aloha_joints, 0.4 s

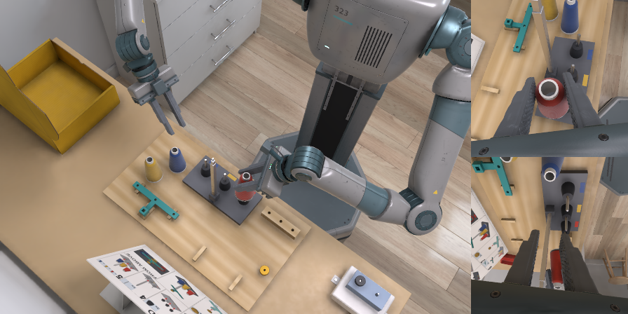R joints -7 90 -15 124 -77 45 132, 429 -367 261, 20 54 -82, -94 34 0, 30. L joints 39 15 -60 117 -132 80 -2, 468 -131 213, 11 -60 -79, -98 -18 -1, 40. Torso joints 883. Camera 969 93 1403, -42 -20 -89, -48 88 2
[0.679, 0.260, -1.055, 2.051, -2.311, 1.395, -0.031, 0.31, -0.115, 1.565, -0.268, 2.168, -1.335, 0.785, 2.297, 0.24, 0.883]

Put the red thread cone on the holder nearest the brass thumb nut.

[0.647, 0.250, -1.084, 2.069, -2.348, 1.389, -0.015, 0.26, -0.113, 1.563, -0.267, 2.169, -1.340, 0.788, 2.301, 0.24, 0.883]
